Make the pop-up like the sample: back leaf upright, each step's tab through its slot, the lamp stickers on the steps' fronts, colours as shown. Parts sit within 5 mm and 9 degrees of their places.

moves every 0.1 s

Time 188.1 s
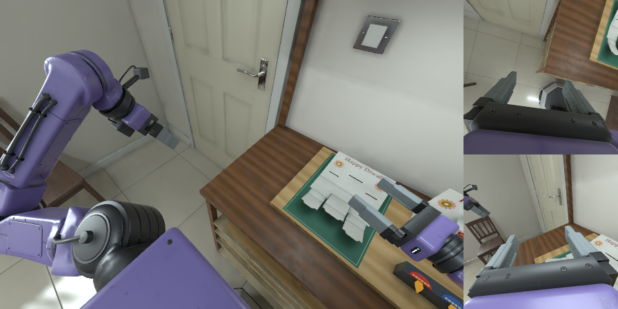C548 R573590305452507588588508547094e614547183 L452587344531590530578494438094e386592286 E542548

B502500470
R500500501 L499500500 B501500477
B500500484
R499499501 L498499499 B500500491
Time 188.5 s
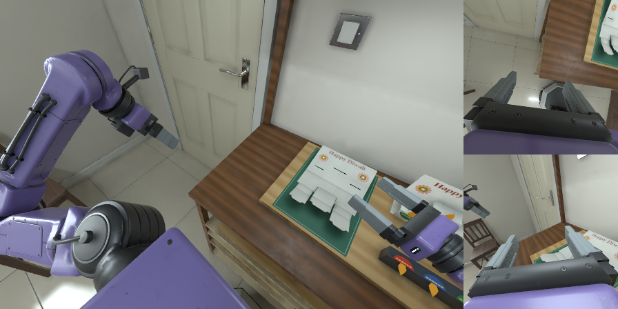C548 R573590305452507588588508547094e614547183 L451587344531590530578494438094e386592286 E542548

hold
hold
hold
R500500500
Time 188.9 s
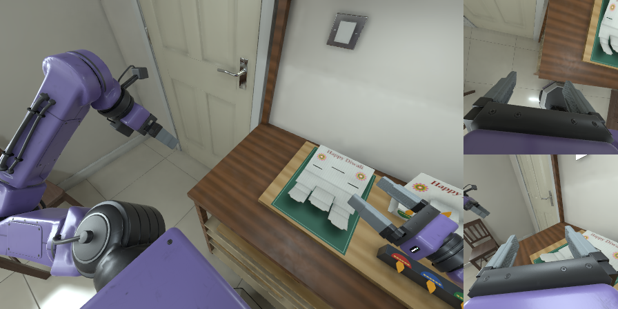C548 R573589305452507588588508547094e614547183 L451587344531590530578494438094e386592286 E542548

hold
hold
R500498500 L500498500
R500493500e500493500 L500493500e500493500
R500484500e500484500 L500484500e500484500
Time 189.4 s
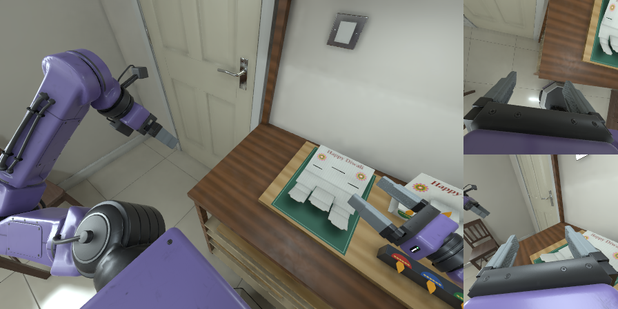C548 R573589305452507588588508547094e614547183 L451587344531590530578494438094e386592286 E542548

R500474500e500475500 L500475500e500475501
R500469500e499470499 L500469500e500470501
R500468500e499470499 L500468500e500469502
R500472500e500472500 L500471500e500472500
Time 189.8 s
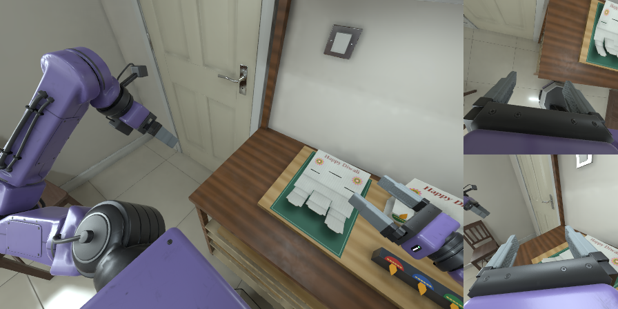C548 R573588305452507588588508547094e614547183 L451586344531590530578494438094e386591286 E542548

R500480500e501477501 L500480500e500478498
hold
hold
hold
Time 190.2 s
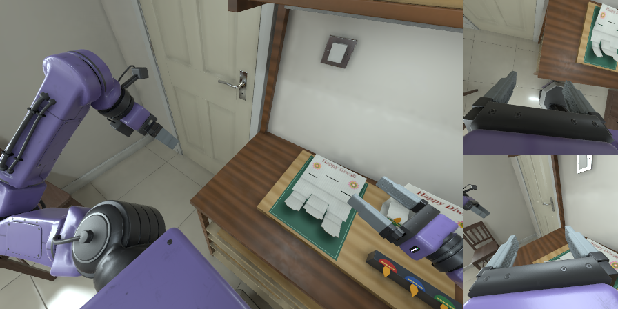C548 R573589305452507588588508547094e614547184 L451587344531590530578494438094e386592286 E542548

L500499500
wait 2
E494500
E473502
E441504
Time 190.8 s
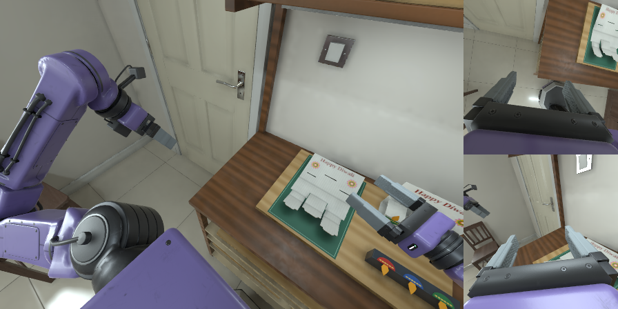C548 R571589307450507586587508549094e615547186 L448587343531590531580494440094e385592283 E541548

E406506
E377507
E359508
E356509
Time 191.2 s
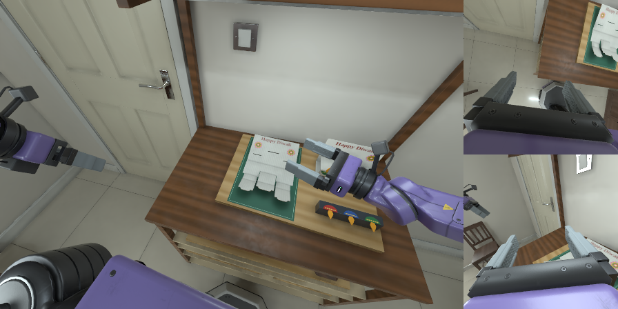C550 R532589331418507557558508581094e623546240 L405586312515590541598494479094e373591230 E516549

E369508
E395507
E432504
hold
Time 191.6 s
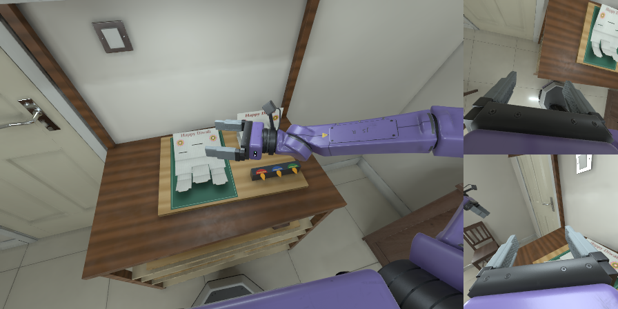C551 R482588335401507513514508599094e604546297 L378586260494590543596494527094e388591172 E488551

hold
hold
hold
hold
hold
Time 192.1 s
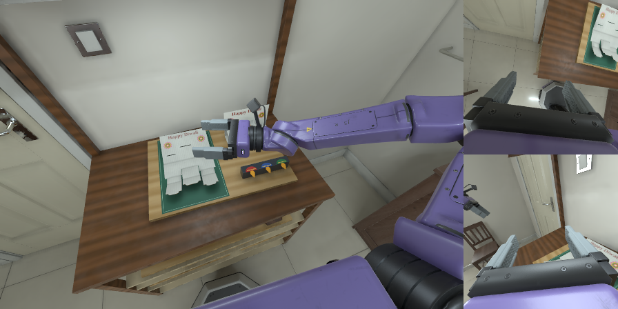C551 R476588334401507508509508599094e601546302 L377586254492590543595494531094e391590167 E485551

R500500500500500500460 L507502503499501496460
R499501499500500499460 L516504506499501491460
R498502499501499498460 L533508513497503482460
R496504498501499498460 L548511518496504474482
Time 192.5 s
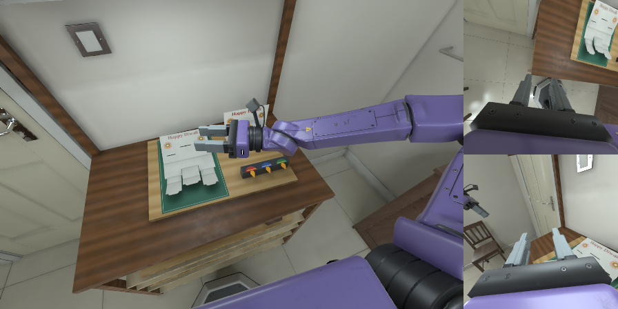C551 R476588334401508508508507599032e600546302 L383587256503591541594483530036e390589167 E485551

R495505497502499497460 L557511521494505468500
R493507496502499496483 L560509520493504465500
R492508495502498495500 L561504517490503464500
R491510495502498495500 L560499514488502462500
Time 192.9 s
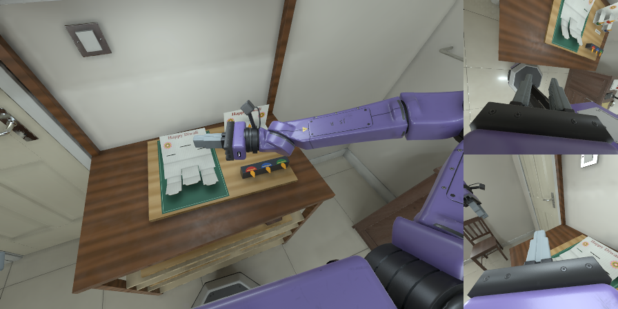C551 R474591333401512506507505600000e598544303 L402590262539586533583452529036e385585171 E485551

R489512494503497494500 L557493511485500462500
R488514494503497493500 L552488510483499463500
R486516494504497491500 L548484510481498464500
R485517493505497490500 L544480510479497465500
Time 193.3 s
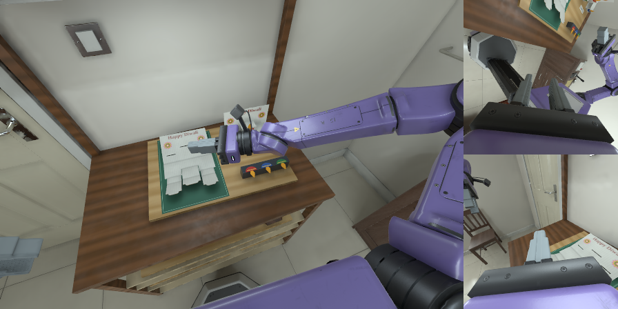C551 R470595331402520504504501600000e593542306 L419586266571569518558430541036e379581177 E485551

R484518493506496490500 L538477511477496466500
R484518493506496490500 L532474513475495467500
R484519495506496490500 L527472515474495469500
R484519495506497489500 L524470517473495469500
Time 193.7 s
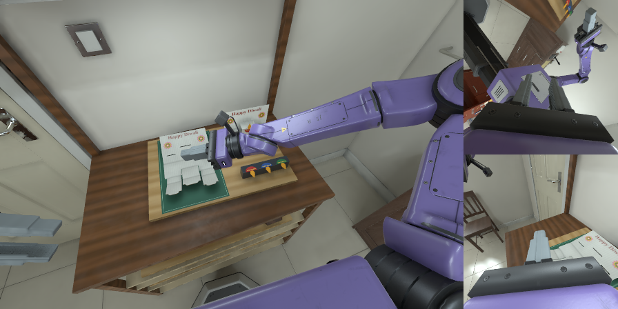C551 R465601329405531501499494600000e586540308 L430578270590542507529429564036e374578185 E485551

R485519496507497489500 L519470521471495471500
R485519497507497490500 L515470525470494472500
R486519499508497490500 L510471528469494473500
R485519500508498490500 L507471531469494474500
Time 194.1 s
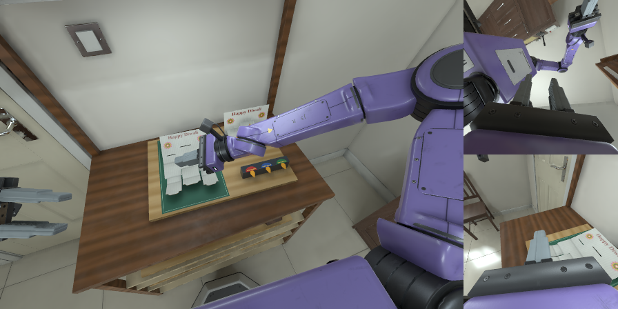C551 R460607328409542501495486599000e578538311 L435568278599513503504449586036e370576193 E485551

R486518501508498490500 L504473535468494474500
R486518501508498490500 L501475538467494475500
R487517503508498490500 L497478541466494476500
R487517504508498490500 L495480544466494477500
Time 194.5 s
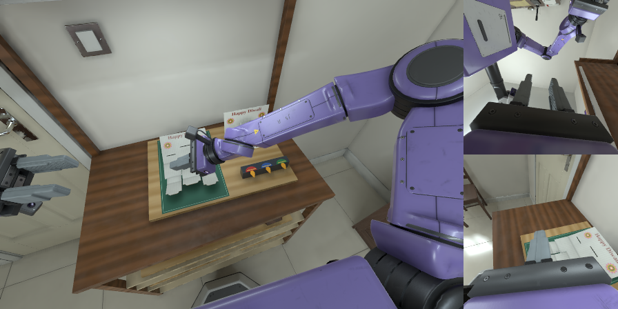C551 R455613328414551503490478597000e571538313 L435560290599488509489485598036e367575202 E485551

R488518505508499490500e488516512 L492483547466494477500
R488518507508499490500e497529516 L491486549466494477500
R489517510508500491500 L489490551465494477500
R491517511508500491500 L488494553465495478500
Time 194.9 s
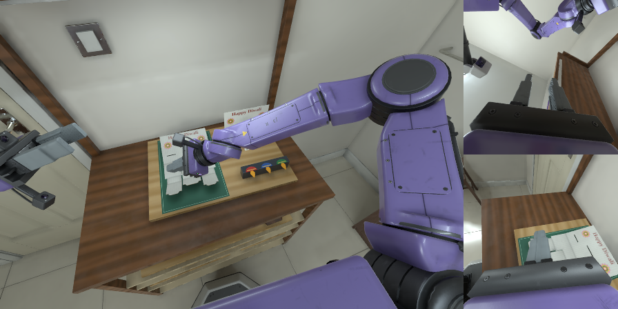C551 R451619331420560507486470595000e567544317 L432556306592470523485527595036e366574210 E485551

R491516511509501491500 L485498554465495478500
R490516511509501490500 L483501554466495478500
R490516512509501490500 L482506555465495478500
R491515513509501490500 L482510556465495478500
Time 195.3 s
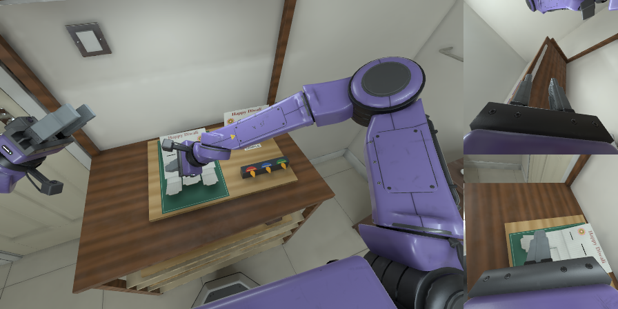C551 R448625335427567514483463591000e561546318 L427556324582461541492564576036e365574218 E485551

R493516514508501490500 L482514556465495478500
R495515515508502491500e482497499 L481517555465495478500e501504522
R496515515508502491500e476499499 L480521553466495477500
R496515515508503490500 L480525552466494477500
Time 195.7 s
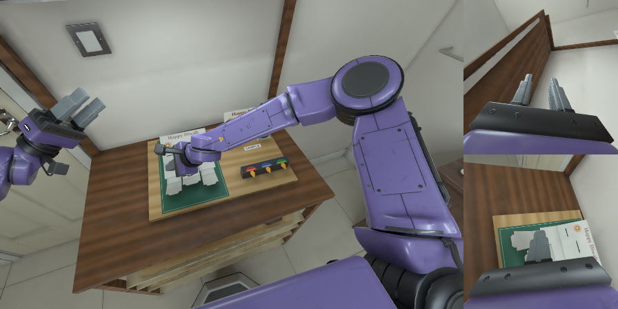C551 R446630339435573522481457588000e553545318 L421562342570462561509588546036e365574226 E485551

R497515516508503490500 L480529550466494476500
R498515517508503490500 L480531549466494476500
R499515517508503490500 L480535546467494475500
R500514517508503490500 L481537544467494475500
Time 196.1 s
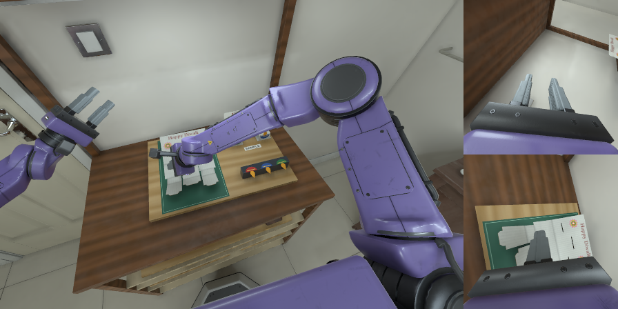C551 R445635345445578530478451585000e545545317 L415573358556471577533594512036e366575233 E485551

R501514518508504490500 L482541541467494475500
R503513518507504490500 L483542538467494475500
R504513517507504490500 L484543535468494474500
R505513517506504490500 L485544532469493474500
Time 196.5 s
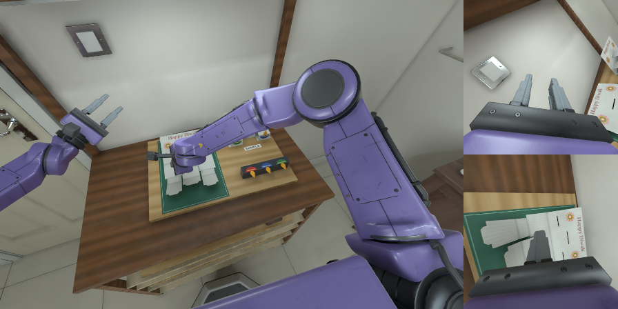C551 R446640350455580539476447582000e537545315 L409587370545487588558579482036e368576240 E485551

R506513518506505490500 L487545528469493473500
R507513517506505490500 L488547525469492473500
R508513517506505490500 L490547522469492473500
R509512515506505490500 L491548520470492473500
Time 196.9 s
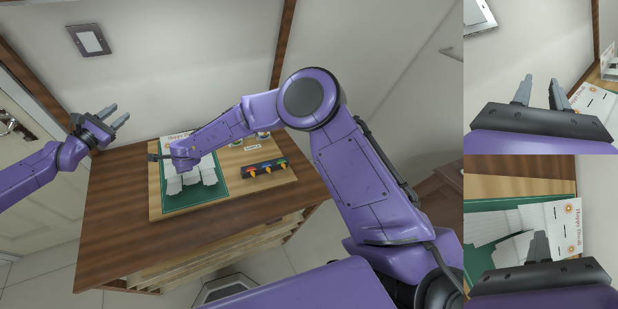C551 R448644356466582546474445579000e531546314 L406602378536506593580548465036e370576247 E485551

R509510515505505491500 L494547517471492472500
R509509512504504492500 L497546513471491471500
R507507511503504493500 L500545510471491471500
R506507510503503494500 L502543508471491471500
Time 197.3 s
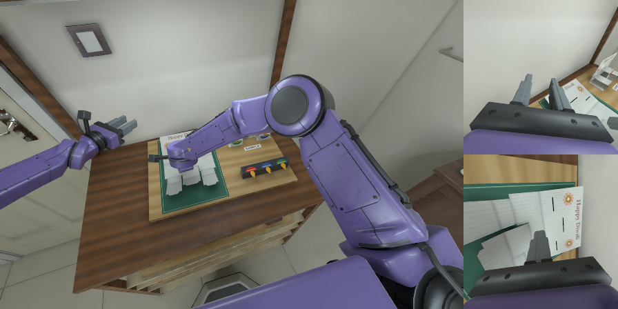C551 R451647360476583551473444578000e526548312 L405617383533525591593508464036e374571255 E485551

R503508508502503496500 L503542506472491471500
R501510509502503497500 L505539504472490471500
R499512509501503498500 L507537501472490470500
R497512509501503499500 L510534500473490470500
